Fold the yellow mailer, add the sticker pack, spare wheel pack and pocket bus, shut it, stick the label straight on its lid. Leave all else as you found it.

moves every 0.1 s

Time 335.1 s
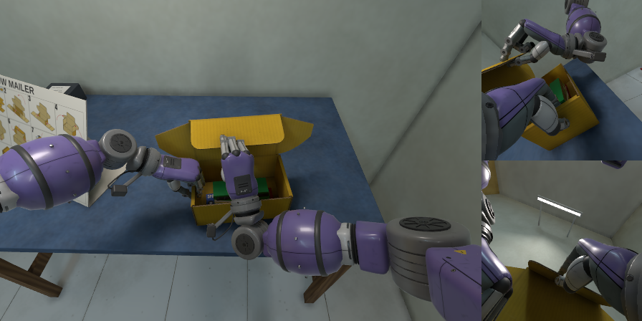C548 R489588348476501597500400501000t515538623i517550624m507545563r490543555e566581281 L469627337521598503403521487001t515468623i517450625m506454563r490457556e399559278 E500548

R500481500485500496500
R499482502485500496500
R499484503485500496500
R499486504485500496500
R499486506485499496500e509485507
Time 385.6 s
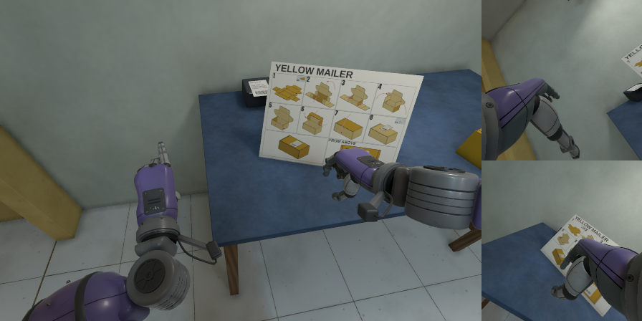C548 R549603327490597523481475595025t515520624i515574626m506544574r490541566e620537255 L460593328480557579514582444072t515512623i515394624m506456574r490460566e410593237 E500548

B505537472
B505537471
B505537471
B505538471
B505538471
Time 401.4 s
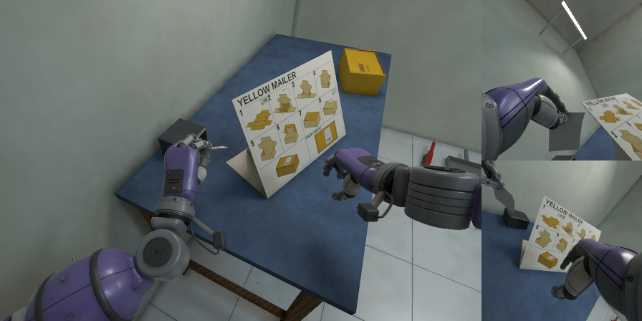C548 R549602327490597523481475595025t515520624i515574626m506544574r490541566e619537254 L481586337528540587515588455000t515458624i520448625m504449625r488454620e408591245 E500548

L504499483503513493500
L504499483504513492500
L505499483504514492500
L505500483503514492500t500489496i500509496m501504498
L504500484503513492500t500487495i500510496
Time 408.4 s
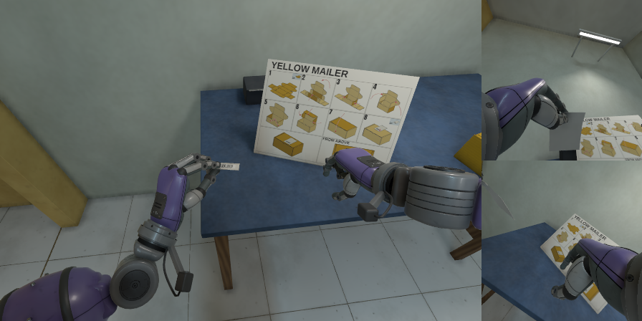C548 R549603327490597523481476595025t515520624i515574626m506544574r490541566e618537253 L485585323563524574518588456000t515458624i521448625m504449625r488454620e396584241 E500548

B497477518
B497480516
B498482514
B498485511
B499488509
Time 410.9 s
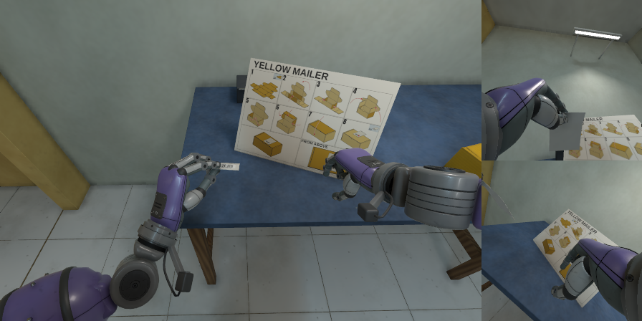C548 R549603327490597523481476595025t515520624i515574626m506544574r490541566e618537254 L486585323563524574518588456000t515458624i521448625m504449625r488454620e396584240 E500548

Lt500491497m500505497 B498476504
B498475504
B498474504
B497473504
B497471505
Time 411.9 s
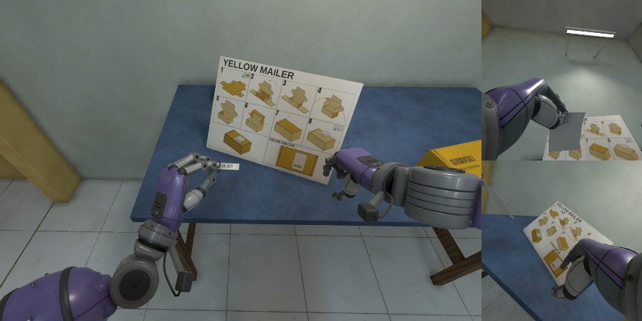C548 R549602327490597523481476595025t515520624i515574626m506544574r490541566e617537254 L486585323563524574518588456000t515458624i521448625m504449624r488453620e395584240 E500548

B497465506
B497465506
B497464506
B497464506
B496463506
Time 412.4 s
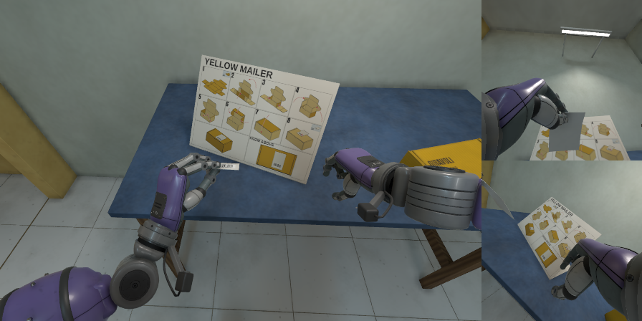C548 R549602327490597523481476595025t515520624i515574626m506544574r490541566e617537254 L486585323563524574518588456000t515458624i521448625m504449624r488454620e395584240 E500548

B496462506
B497462506
B497461506
B497461507
B497461507
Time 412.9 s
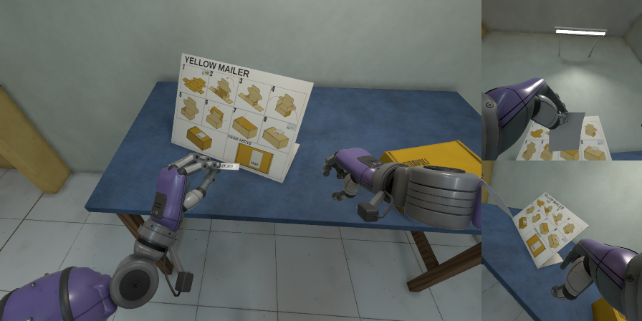C548 R549602327490597523481476595025t515520624i515574626m506544574r490541566e617537254 L485585323563524574518588456000t515458624i521448625m504449624r488453620e395584240 E500548

B496460507
B496460506
B496459507
B497460507
B497459507
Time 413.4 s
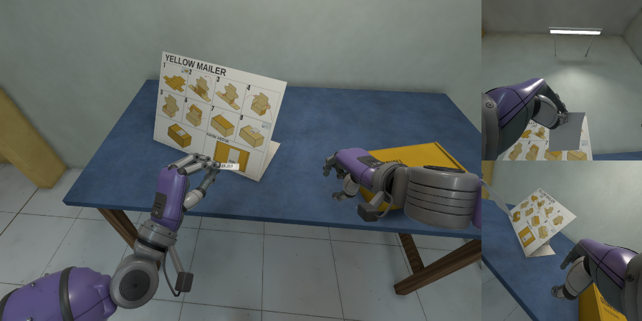C548 R549602327490597523481476595025t515520624i515574626m506544574r490541566e617537254 L486585323563524574518588456000t515458624i521448625m504449624r488454620e395584240 E500548

Li499509496m501503498 B497458507
B496459507
B496459507
B496459506
B497460506
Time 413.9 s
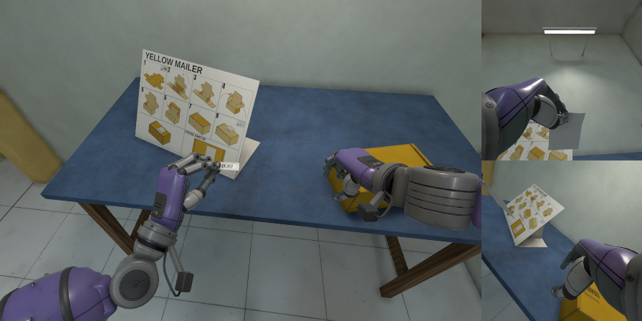C548 R549602327490597523481475595025t515520624i515574626m506544574r490541566e617537254 L485585323563524574518588456000t515459624i521448625m504448624r488453620e395584240 E500548

B497460507
B497459507
B496461506
B496461506
B496461507
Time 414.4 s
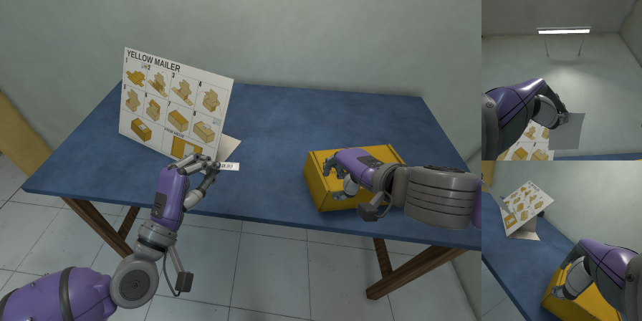C548 R549602327490597523481475595025t515520624i515574626m506544574r490541566e617537254 L486585323563524574518588456000t515459624i521448625m504448624r488454620e395584240 E500548

B497461507
B497462506
B497462506
B497463506
B497465506
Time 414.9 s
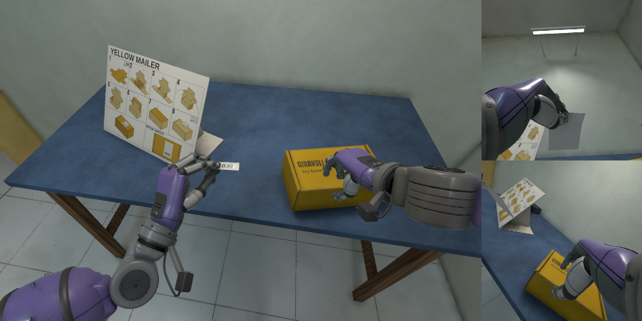C548 R549602327490597523481475595025t515520624i515574626m506544574r490541566e617537254 L485585323563524574518588456000t515459624i521448625m504448624r488454620e395584240 E500548

B497465506
B497465506
B497465506
B497467505
B497468505
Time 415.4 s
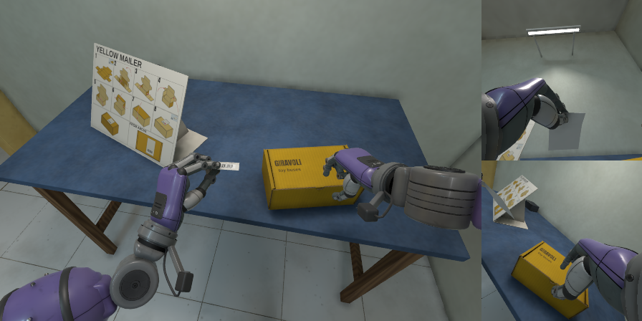C548 R549603327490597523481475595025t515520624i515574626m506544574r490541566e617537254 L485585323563524574518588456000t515459624i521448625m504448624r488453620e395584240 E500548

B497469505
B497470505
B498471505
B498472505
B498473505
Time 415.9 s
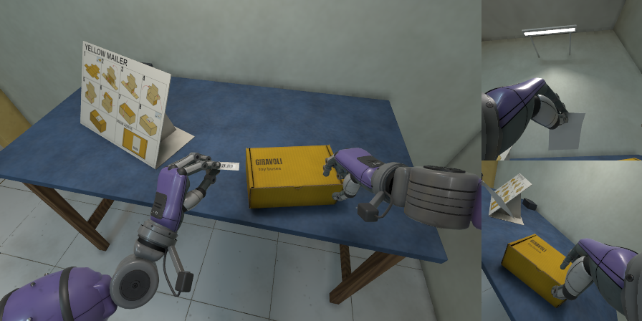C548 R549602327490597523481476595025t515520624i515574626m506544574r490541566e617537254 L485585323563524574518588456000t515459624i521448625m504448624r488453620e396584240 E500548

B497474504
B498476504
B498477504
B498478504
B498480503
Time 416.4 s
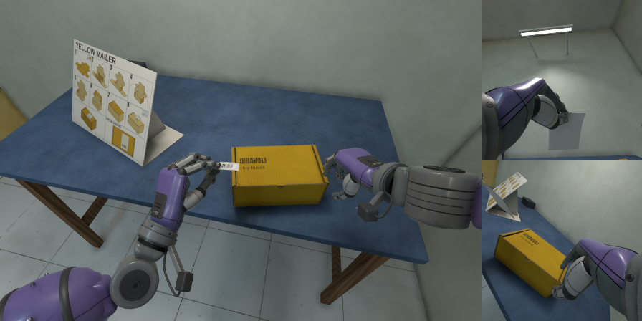C548 R549603327490597523481476595025t515520624i515574626m506544574r490541566e619537254 L485585323563524574518588456000t515459624i521448625m504448624r488453620e397584239 E500548

B498481503
B498482503
B499483503
B499485502
B499486502
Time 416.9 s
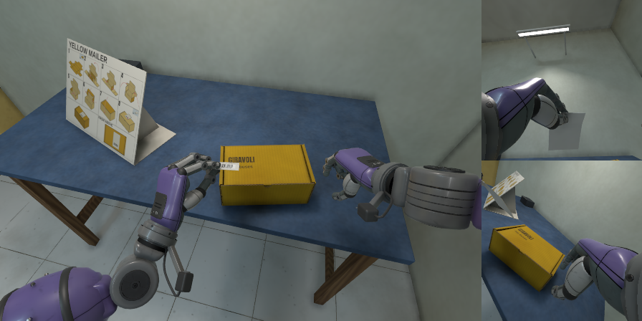C548 R549603327490597523481476595025t515520624i515574626m506544574r490541566e619537254 L485585323563524574518588456000t515459624i521448625m504448624r488453620e397584240 E500548

B499488502
B499489502
B499491502
B499492502
B499493501
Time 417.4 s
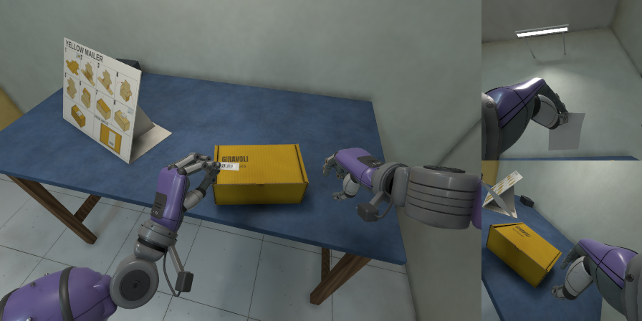C548 R549602327490597523481476595025t515520624i515574626m506544574r490541566e619537254 L485585323563524574518588456000t515459624i521448625m504448624r488454620e397584240 E500548

B500495500
B500497500
hold
hold
hold
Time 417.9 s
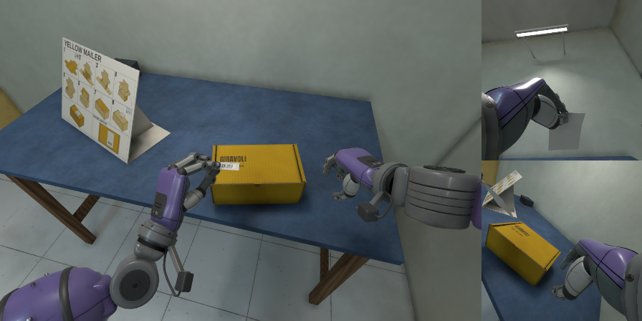C548 R549602327490597523481475595025t515520624i515574626m506544574r490541566e619537254 L486585323563524574518588456000t515459624i521448625m504448624r488453620e397584240 E500548

Ri500501500
Rt500494501i500507501m500501505r500499503
Rt500484502i502516502m499509529r500497519 Li500508496m500503499
Rt501476500i503522500m498536546r498519546
Rt501476497i502521497m498559539r497553550
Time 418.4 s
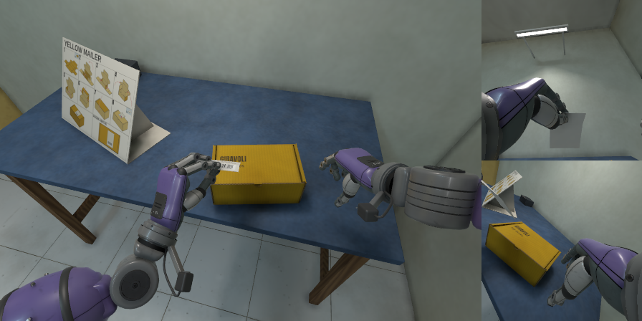C548 R549602327490597523481476595066t515499626i517595627m504566616r489548605e619537254 L486585323563524574518588456000t515458624i522448624m504448625r488453620e397584240 E500548

Ri504514497m499551518r498565530
Rt500492498m500524502
Rm500508500r500519498
Rr500506499 Li499507497m500504498
hold
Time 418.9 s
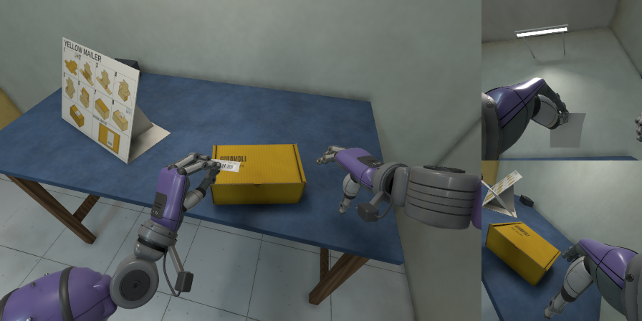C548 R549602327490597523481475595096t515488623i521605624m504606625r487606622e619537254 L485585323563524574518588456000t515458624i522448624m504448625r488453620e397584240 E500548

hold
hold
hold
R496500519496496498500t500509502i500493501m500496500r500496500 L513505516499499499500
R491499538492492495500t500515501i500487501m500491500r500491500 L527510531499498499500
R488498547490490494500t500515501i500486501m500488500r500489500 L533513539499498499500t500489496i498508497
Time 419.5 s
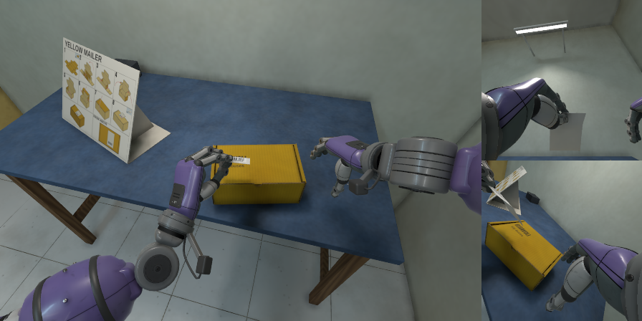C548 R547602338493599514472484595083t515499625i521594625m504599625r487600622e616536261 L493588332562524575520587456000t515458624i522448624m504448625r488454620e404589244 E500548

R488497546490490494500t500511500i500488500m500488500r500489500e474484545 L532513538499498499500t500487495i498509496m501505498
R488496543490490495500t500512500i500489500m500488500r500489500e470482543 L531511536499498499500t501485494i499511495
R489496542491491495500t500512500i500489500m500488500r500489500e466485541 L531511535498498499500t501484494i499512495m500506497
R489497544491491494500t500512500i500489500m500488500r500489500 L529513533498498500500i499511495m500506497
R489498542491491495500t500510500i500488500m500488500r500488500 L526515530498498500500
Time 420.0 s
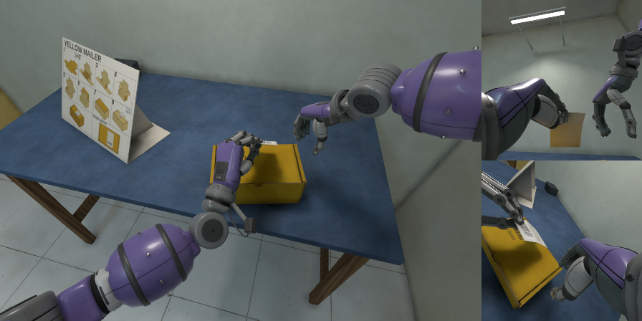C548 R541601361503600495455506589045t515517625i521576626m504579625r488581622e598529285 L509595351559525577523586454000t515458624i521448625m504448625r488454620e426595258 E500548

R492497526495494497500t500509500i500487500m500488500r500488500 L516516518
R498500507t500509500i500487500m500488500r500488500 L504517505
Rt500510500i500494500m500488500r500487500 L500511499500500500500t501488495i499510496m501505497
Ri500496500m500495500r500489500 L500504499t500491497i499508497m501504498
Rt500507498i500493498m500498499
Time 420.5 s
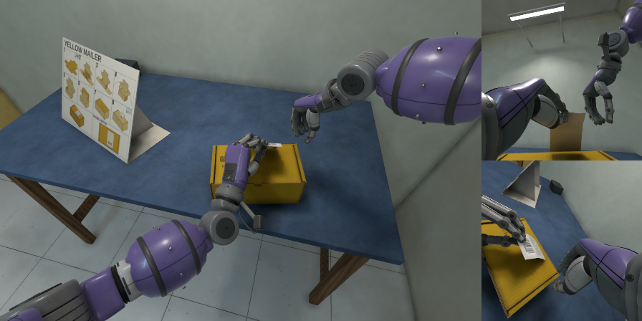C548 R540601365504600493452509587017t515531625i521562626m504564625r487562622e592529290 L512600354559525577524586454000t515458624i522448625m504448625r488454620e433595262 E500548

Rt500501500i500497500m500497500
Rt500502500i500498500m500499500
Rt501512496i500494498m500496499
Rt500501500i500501500m500498500
Rt500504499i500498499m500498499 L499501501500498500500
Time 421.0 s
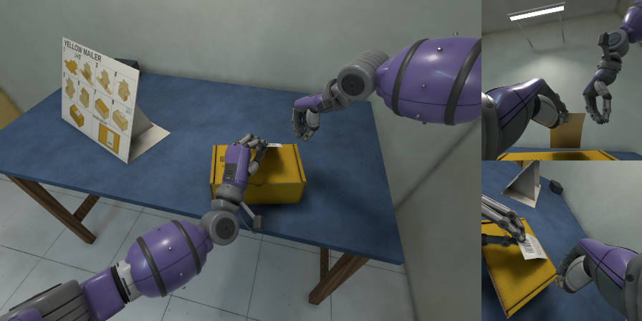C548 R540601365504600493452509587006t516538623i521557625m504560625r488561622e592529290 L512600354559525577524586454000t515458624i521448625m505448625r488454620e433596262 E500548

Rt501511497i500494498m500496499 L499502501500496499500
Rt500498500i500501500m500499500 L500502500500496499500
Rt499493502i500505502m500501501 L500501500500496499500
hold
L500501500500499500500
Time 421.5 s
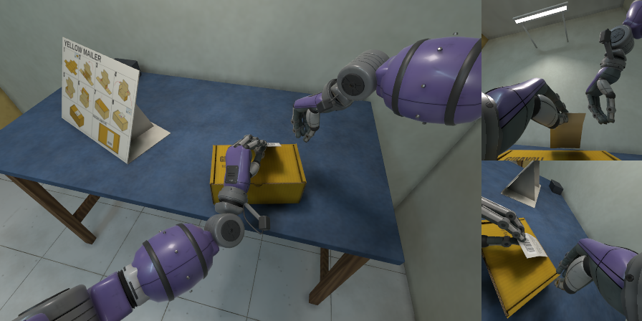C548 R540601365504600493452509587009t515535624i521559626m504559625r488561622e592529290 L511601354554524580528585456000t515458624i521448625m505448625r488454620e436597260 E500548

hold
hold
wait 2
L500502499
L500505498
L500508495
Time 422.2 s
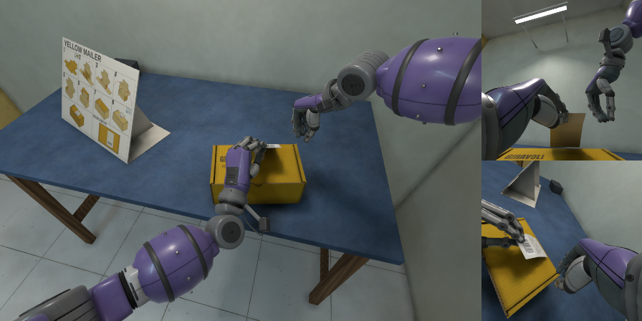C548 R540601365504600493452509587010t515535624i521559626m504559625r488561622e592529290 L512602354554524581528585456000t515458624i521448625m505448625r488454620e436597260 E500548

L500510492
L500512491t501490496
L500512491
L501512492
L501513494
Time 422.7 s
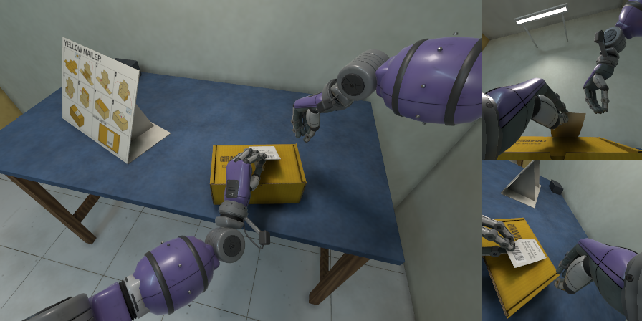C548 R540601365504600493452509587010t515535624i521559626m504559625r488561622e592529290 L512608349554524581528585456000t516458624i521448625m505448625r488454620e436598258 E500548

L500512496
L500510496
L500510497
L500509498
Lm500506497
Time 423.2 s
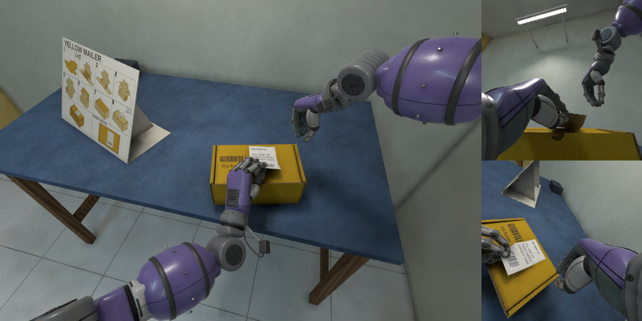C548 R540601365504600493452509587010t515535624i521559626m504559625r488561622e592529290 L512614348554523581528585456000t516458624i522448625m505447625r488454620e437599257 E500548

L499504501t500488495i499509496m500507496
R500500501 Lt501486494i499510495m500508496
L498503501t501485494i498511495
hold
hold
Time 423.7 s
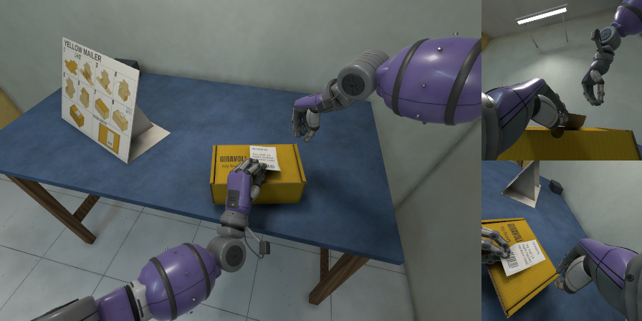C548 R540601365504600493452509587010t515535624i521559626m504559625r488561622e592529290 L512614347554524581528585456000t516457623i521448625m504447625r488453621e438599257 E500548

R493506500 L500502501
R486511501 L500502501499498500500
R483514501 L501501501499497500500
R483513501 L501501500
R483514500 L501501500500499500500
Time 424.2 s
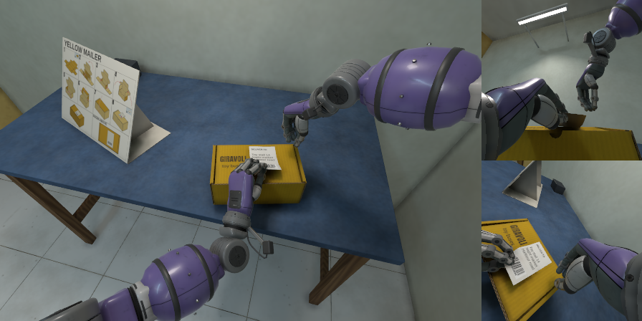C548 R533606365504600492452509587010t515535624i521559626m504559625r488560622e587532293 L513614347552524582529585456000t515458623i520448625m504447625r488453621e439599257 E500548

R485512500 L500501500500499500500
R491507500
hold
R500501500
hold
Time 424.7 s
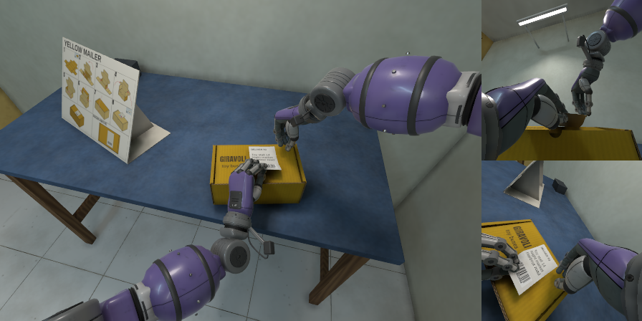C548 R529609366504600493452509587010t515535624i521559626m504559625r488560622e584534294 L513614347551524582529585457000t515458623i520448625m504447625r488453621e440599257 E500548

R498501500 Lt501486494m501508496r500502499
R490502500e493498504 L500501500500501500500
R481503500e487498507 L499501499
R477503500
R477503500
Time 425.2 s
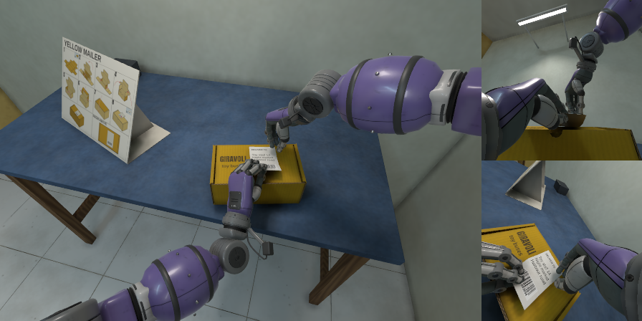C548 R522611365504600493452509587010t515535624i521559626m504559625r488560622e580533297 L512614347552524582529586457000t515458623i520449625m504447625r488453621e439599257 E500548

R478503500
R480505500
R487509500
R495512500
R500513501
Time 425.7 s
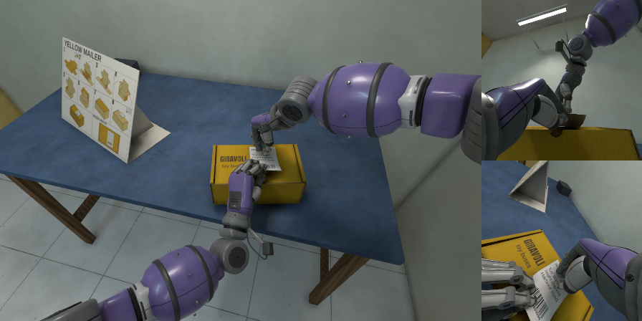C548 R514614365504600492452509587010t515535624i521559626m504559625r488560622e574536299 L512614347552524582529586457000t515458623i520449625m504447625r488453621e439599257 E500548

R500513500
R500508500
hold
Ri500503501
Ri500504501 Li500510496r501503498
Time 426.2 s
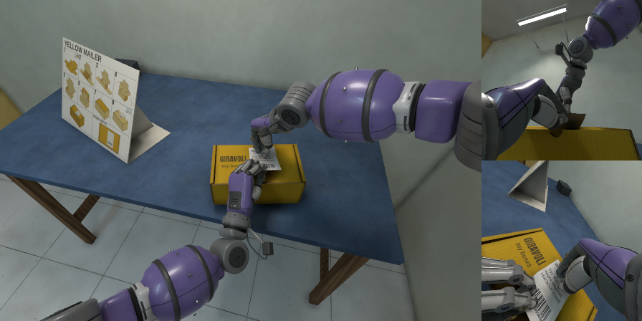C548 R514616366504600493452508587008t515535624i521557625m504559625r488560622e573538299 L512614347552524582529586457000t515458623i520449625m504447625r488453621e439599257 E500548

Rt501499501
Ri501505501m500501501
L500500500t500489496i499507497m500506497r500502499
Ri501505501m500501501 L500499500t500496499i499502499m500502499r500501500
Rt501498501 Lt500501500i500499500m500499500r500499500
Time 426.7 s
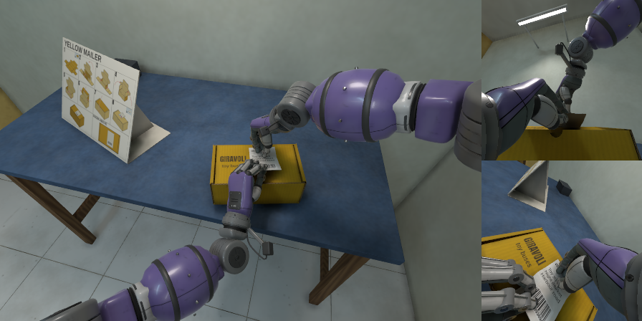C548 R514616366504600493452508587009t515535624i521558625m504559625r488560622e573538299 L512614347552524582529586457000t515458624i521449625m504447625r488453620e439599257 E500548

Rm500502501 L500498500t500501500i500499500m500498500r500498500
Ri500504502 Lt500502500i500498500m500498500r500498500
Rt501498500i500505502 L500498500t501502500i500497500m500497500r500497500
Rt501498500 L500499498t501505499i500493500m500494500r500493500
L499498491t501508499i500492500m500493500r500492500
